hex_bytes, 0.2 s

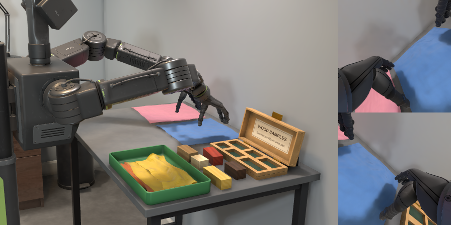R 166 546 1703, 1 100 1, 90 -2 44, 81, tips 12 -10 103, 18 89 104, 3 89 105, -11 90 102, -24 87 86. L 86 546 1871, 1 100 1, -90 1 -43, 81, tips 12 10 103, 18 -89 104, 3 -90 105, -11 -90 102, -24 -87 86. Base. Camera 1412, 0 29 96, 100 -2 0

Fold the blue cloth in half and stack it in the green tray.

7E481B8C780080080000080080080080080080080080080080080080080080080081E7DD8D1800800800000800800800800800800800800800800800800800800800800800800
